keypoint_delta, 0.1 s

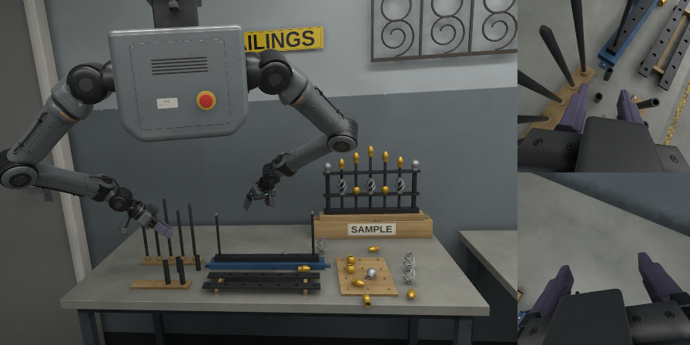R -41 531 1606, -32 76 56, 87 0 50, 94. L -372 537 1364, 67 71 21, 31 0 -95, 43. Base. Camera 1468, -1 24 97, 100 6 0

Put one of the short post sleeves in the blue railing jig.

R500500500 L501544493501500513493500510 B500500500
